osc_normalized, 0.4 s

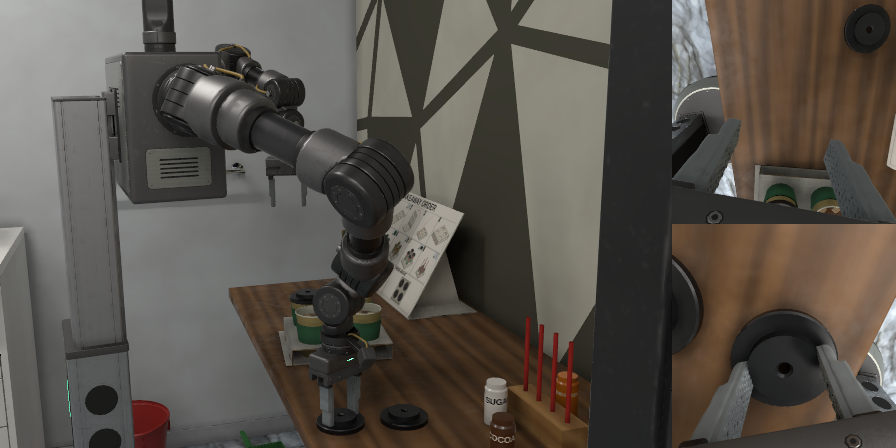R 270 -392 24, 0 0 -100, -91 -41 0, 53. L 414 331 283, 0 0 -100, 93 -36 0, 70. Base. Camera -184 -1546 614, 36 91 -20, 93 -37 -1

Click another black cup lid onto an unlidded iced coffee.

[0.091, 0.166, 0.436, 0.000, 0.000, 0.000, 0.20, 0.000, 0.000, 0.000, 0.000, 0.000, 0.000, -0.27, 0.000, 0.000, 0.000]
